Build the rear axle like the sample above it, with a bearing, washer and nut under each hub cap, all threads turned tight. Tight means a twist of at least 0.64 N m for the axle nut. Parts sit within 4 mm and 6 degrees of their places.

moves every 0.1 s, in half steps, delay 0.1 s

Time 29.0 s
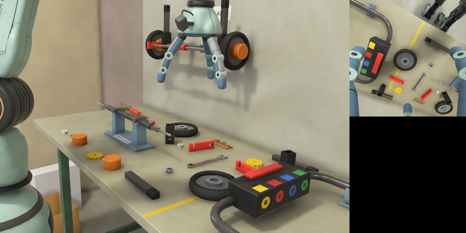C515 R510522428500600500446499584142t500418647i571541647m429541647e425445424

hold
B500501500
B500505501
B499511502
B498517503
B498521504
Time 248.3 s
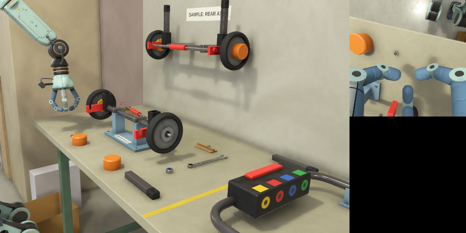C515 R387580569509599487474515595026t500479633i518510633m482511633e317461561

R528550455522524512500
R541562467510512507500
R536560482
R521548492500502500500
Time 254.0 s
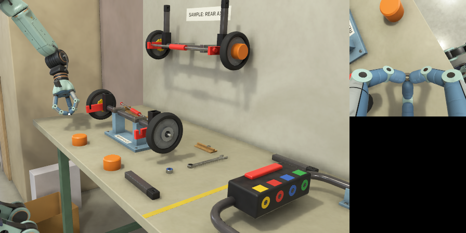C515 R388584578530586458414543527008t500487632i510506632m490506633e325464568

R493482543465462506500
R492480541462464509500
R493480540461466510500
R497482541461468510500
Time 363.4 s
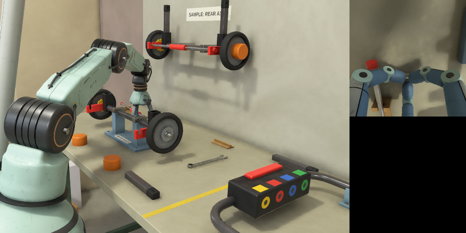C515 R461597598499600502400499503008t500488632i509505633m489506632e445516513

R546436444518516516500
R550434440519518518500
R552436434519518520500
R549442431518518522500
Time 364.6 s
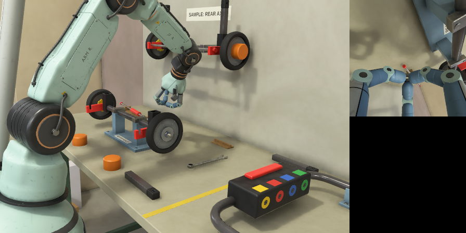C515 R489565552465581548420448530008t500488632i509505633m489506632e458474465

R541474407514512526500
R541476410513512528500
R541474410513512528500
R541476410511510529500
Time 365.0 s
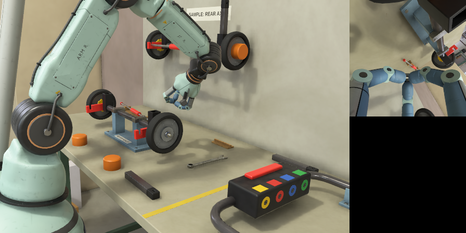C515 R499558532456567560436430531008t500488632i509505633m489506632e462472456

R541476407513510531500
R538482408514510532500
R524500408513510536500
R511524410515508540500
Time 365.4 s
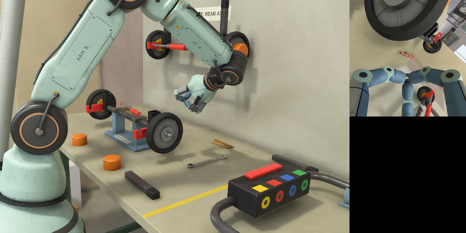C515 R507553512449549571455415527008t500488632i509505633m489506632e469474450

R491552427515506540500
R469574445514506538500
R458584459513504533500
R459582468508502529500
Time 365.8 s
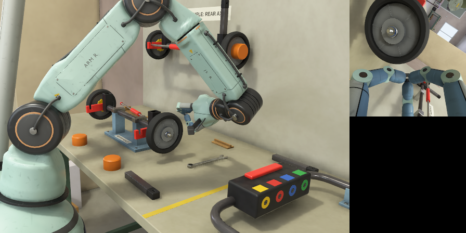C515 R505562496443524578484403519008t500488632i509505633m489506632e482483445

R467568480505500521500
R477548495503500511500
R487526502
R496510502
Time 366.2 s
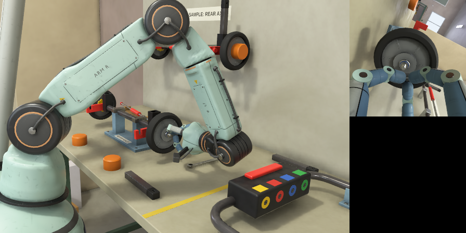C515 R498576491441510580501401513008t500488632i509505633m489506632e492494444

hold
hold
R499500501504500504500
R497502503510500509500
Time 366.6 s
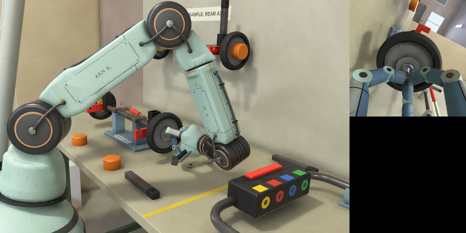C515 R498577491441510580501401513008t500488632i509505633m489506632e493495444

R496504504512500508500
R495504506510500507500
R492502509
R493500510
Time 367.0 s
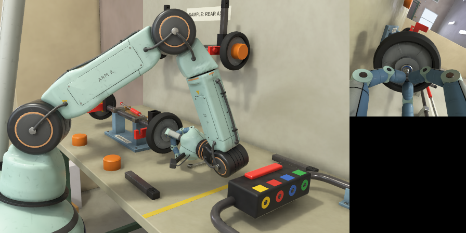C515 R497577492441500581507400505008t500488632i509505633m489506632e496499444

R496500507
R497500503
hold
hold
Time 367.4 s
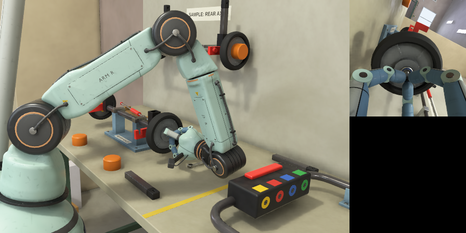C515 R496578494441500581507400505008t500488632i509505633m489506632e496499445

R499500501t500506496i492496494m508495494
R497500503t500507495i490495492m510494492
R497500503
R497500503496500507500
R499500504471500541500
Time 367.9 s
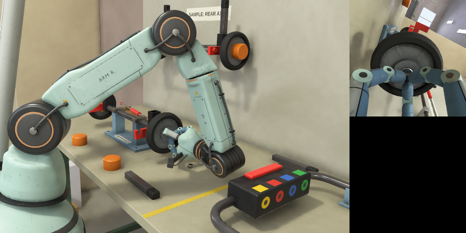C515 R495578494441500581507400505008t500488632i509505632m489506632e496499446

R499498504444500576500
R499498504432500592500
R499500504431500594500
R499500504429500595500
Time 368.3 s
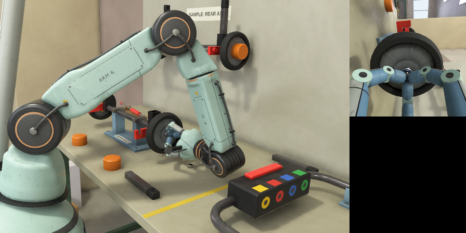C515 R496577494441499581551422537008t500488632i509505632m489506632e496499446

R499502504429500595500
R499502504429500595500
R499502504428500597500
R499502504428500597500
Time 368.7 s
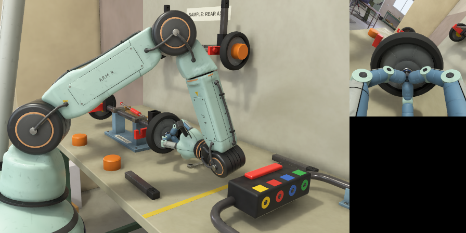C515 R496577495441500581581500559008t500488632i509505632m489506632e496499446

R497504503429500595500
R497504503428502597500
R497504503429502595500
R496504502431500594500
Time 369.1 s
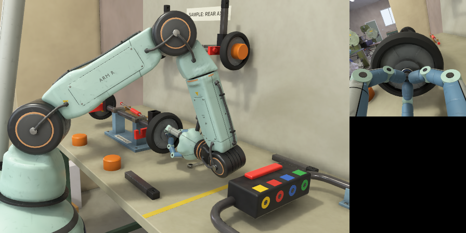C515 R496578495441500581550579537008t500488632i509505632m489506632e496499446

R496502502429500595500
R496502502429500595500
R496502502429500595500
R496502502428500597500
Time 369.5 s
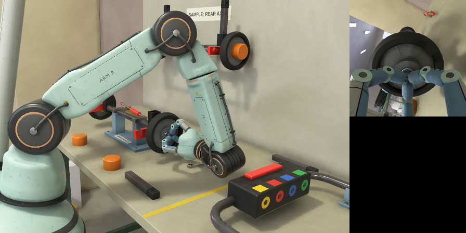C515 R496578495441500581482598487008t500488632i509505632m489506632e496499446

R494500500429500595500
R494500500429500595500
R494500500433500591500
R496500502448500569500
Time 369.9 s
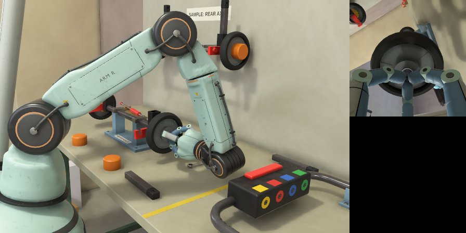C515 R496578495441500580428544447008t500487632i509505632m489506632e496499446

R496500502468500541500t500506496i492496495m508495494
R496500502485500519500t500502499i497499498m503498498
R496500502496500507500t500499500i501501500m499501500
Rt500497500i503502500m497502500
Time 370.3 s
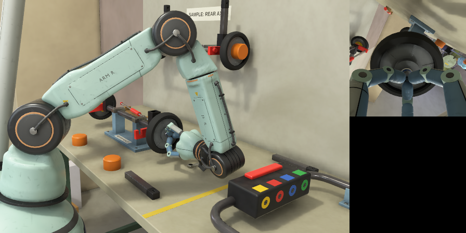C515 R495578495441500581419501441008t500487632i509505632m489506632e496499446

Rt500494500i505503500m495503500
R499500501t500494501i507504501
hold
Rt500499500
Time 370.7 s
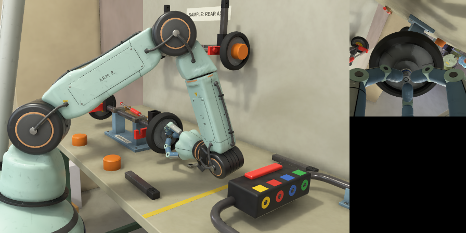C515 R495578495441499581419500441017t500482632i513507632m485508632e496499446

hold
Rm500501501
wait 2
R500500500529500459500
R500500500559500421500
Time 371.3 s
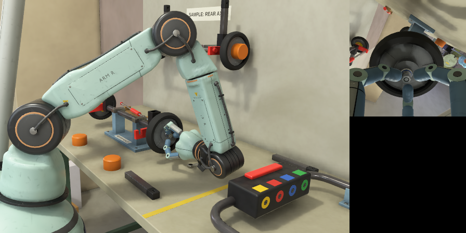C515 R495578495441499581419500441022t500481632i516509633m484510633e496499446

R500500500569500406500
R500502500571500405500
R501502499571500405500
R503502500572500403500
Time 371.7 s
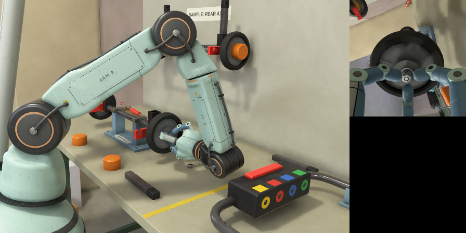C515 R495578495441500581444572459022t500481632i516509633m484510633e496499446

R501500501571500405500
R501500501569500406500
R501500501571500405500
R501500501569500406500
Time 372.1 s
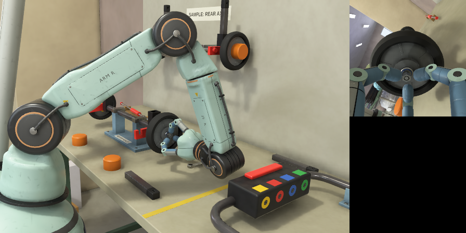C515 R495578495441500581512599509022t500481632i516509633m484510633e496500446

R501498501571500405500
R500498500571500405500
R501498499571500405500
R501498499571500405500
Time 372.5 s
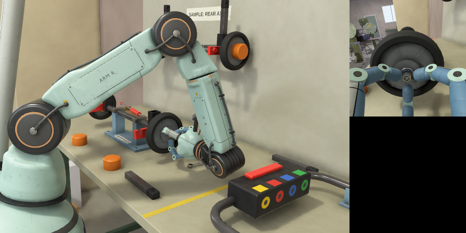C515 R496578495441500581569551551022t500481632i516509633m484510633e496500446

R500500500569500406500
R500500500571500405500
R500498500569500406500
R500498500567500409500t500505501i495497500m504497500
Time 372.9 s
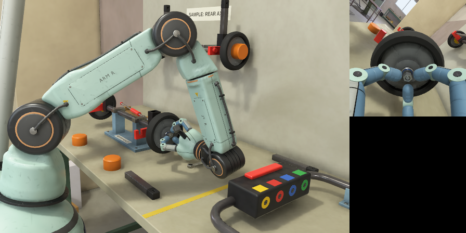C515 R496578495441499581576464555022t500481632i516509633m484510633e496500446

R500498500552500428500
R500498500533500455500t500505500m505497499
R500500500516500477500t500505499i495497499m505497499
Rt500505500i495497500m505497500
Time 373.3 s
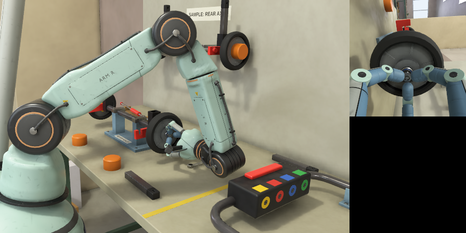C515 R496578495441499581542414530013t500486633i512507633m488507633e496499446

Rt500499500i495497500
R500500500495500509500i500500499m502499500
R500500503471500541500t500503497i495497495m504498496
R500502503444500576500t500505497i495497495m505498496
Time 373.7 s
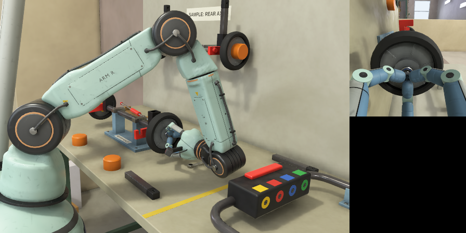C515 R496578495441499581541414529008t500486633i510505634m491505634e496499446

R499502501431500594500i494497496m505497496
R499502501429500595500t500505497i494496496
R499502501431500594500t500506497i493495495m506496495
R499502501429500595500i492495495m507496495
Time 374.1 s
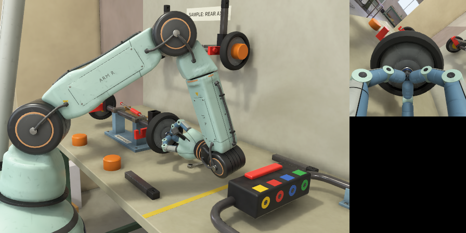C515 R496578495441500581580486558008t500487633i510506633m491505633e496499446

R499502501431500594500t500507496i492495494m508496494
R499502501431500594500i491494493
R499502501429500595500t500508495i490494493m509495493
R499502501431500594500i490493492m510495492
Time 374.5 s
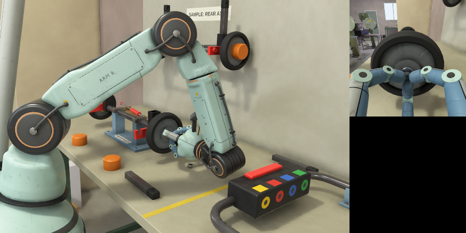C515 R496578495441500581564561547007t500487633i510506633m491505633e496500446

R497502500428500597500
R497500500428502597500
R497500500429502595500
R499500501431500594500
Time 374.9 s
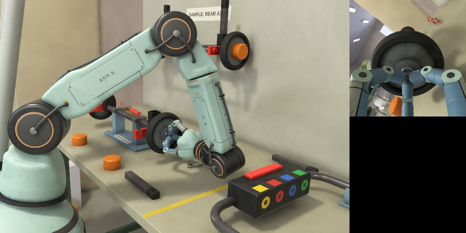C515 R495578495441500581501600501007t500487633i510506633m491505633e496499446

R499500501429500595500
R499500501429500595500
R499500501429500595500
R499500501432500592500
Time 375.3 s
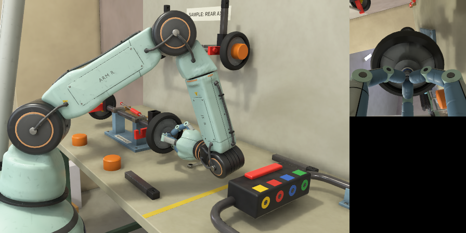C515 R495578495441500581438565455007t500487633i510506633m491505633e496499446

R499500501448500569500
R499500501467500545500t500507496i492494494m508496494
R499500501484500523500t500502499i497498498m503499498
Rt500499500i501501500m499501500
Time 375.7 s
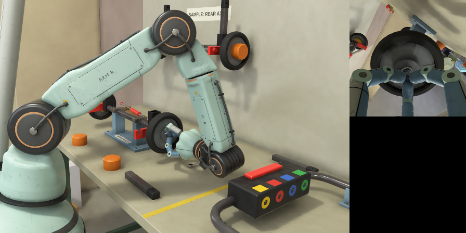C515 R495578495441500581419501441007t500487633i510506633m491505633e496499446

Rt500496500i503502500m497502500
Rt500494500i505503500m495503500
R500500500t500494500i506503500m493504500
Rt500497500m495503500
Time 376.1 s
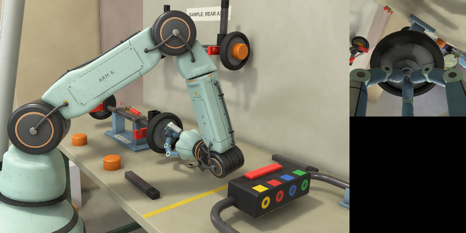C515 R495578495441499581419500441015t500483633i513508633m488507633e496499446

hold
Rt500501500
hold
hold
R500500500528500460500
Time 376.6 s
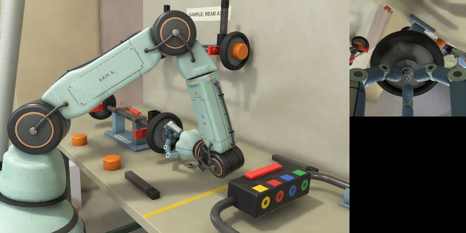C515 R495578495441499581419500441022t500482633i516509633m484510633e496499446

R500502500557500419500
R500502500569500406500
R500502500569500406500
R501502501569500406500
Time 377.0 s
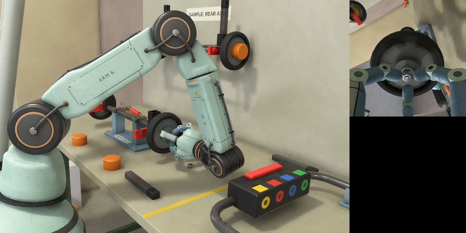C515 R495578495441500581438565455021t500482633i516509633m484510633e496499446

R501500501571500405500
R501500501569500406500
R501500501569500406500
R501500501571500405500
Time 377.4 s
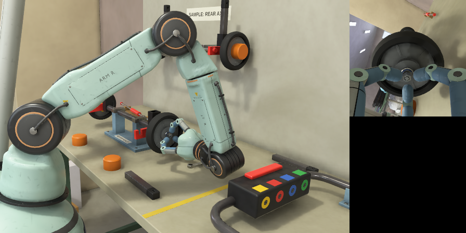C515 R495578495441500581502600502021t500482633i516509633m484510633e496499446

R500500500569500403500
R500500500568500405500
R501500501569498406500
R501498501571498405500
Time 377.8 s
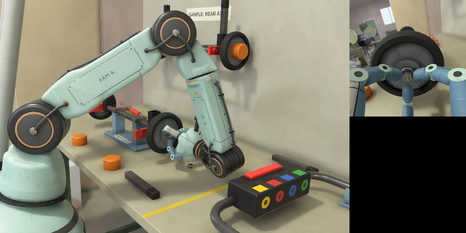C515 R496578495441500581569551551021t500482633i516509633m484510633e496499446

R501498501571500405500
R501498499571500405500
R501498499571500405500
R500498500571500405500
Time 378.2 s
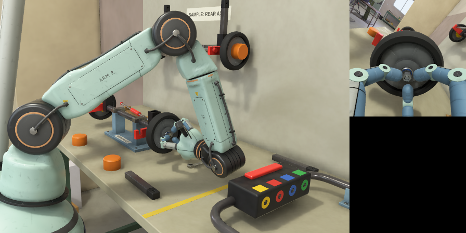C515 R496578495441500581578474557021t500482633i516509633m484510633e496499446

R499500501565500411500t500505500i496497500m504497500
R499500499549500431500
R499500499532500456500t500505500i496498500m504497500
R500500500516500479500t500504500i495498500m505498500
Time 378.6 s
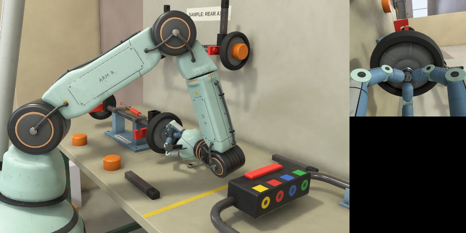C515 R496578495441500581545417533014t500486633i513507633m487507633e496499446

Rt500504500i495498500m505498500
Rt500499500i495497500m505498500
R501498501493500507500i498499500m505497500
R500500503469500540500t500501499i498499499m501499499
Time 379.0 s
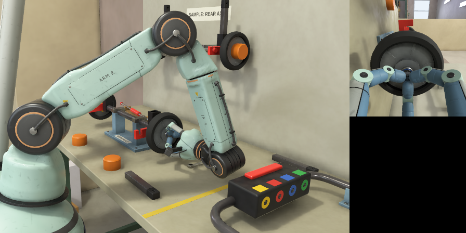C515 R496578495441499581541414529007t500487633i510506634m491506633e496499446

R500502503444500576500t500506497i494498496m504497496
R499502501431500594500t500509495i490495492m508495492
R499502501428500597500t500510494i488493491m511494491
R499502501429500595500
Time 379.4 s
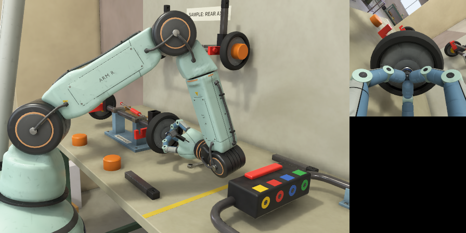C515 R496578495441500581579477558007t500487633i510506633m491505633e496499446

R499502501431500594500
R499502501431500594500
R499502501431502594500
R499502501429502595500
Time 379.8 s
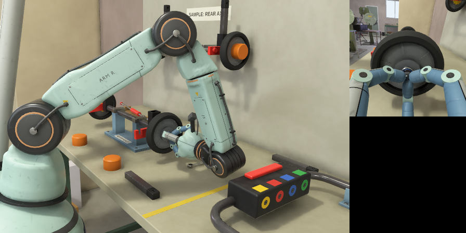C515 R496578495441500580568552551007t500487633i510506633m491505633e496499446

R499500501429500595500
R499500501431500597500
R499500501429502595500
R499500501429500595500
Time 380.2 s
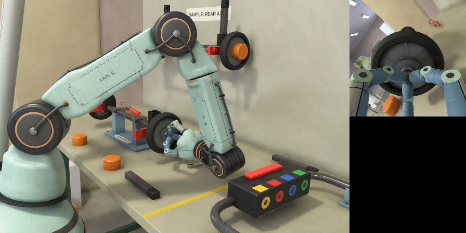C515 R495578495441499581509599507007t500487633i510506633m491505633e496500446

R499500501431500594500
R499500501431500594500
R499500501429500595500
R499500501429500595500
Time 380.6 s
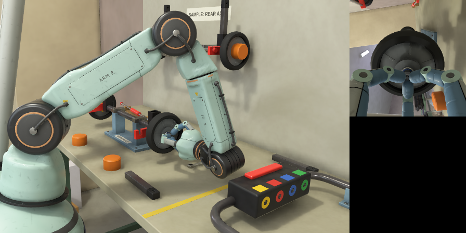C515 R495578495441499581438564455007t500487633i510506633m491505633e496499446

R499500501431500591500
R499500501449500567500
R499500501469500542500t500507496i491494493m508494493
R499500501484500521500t500502499i497498498m503498498
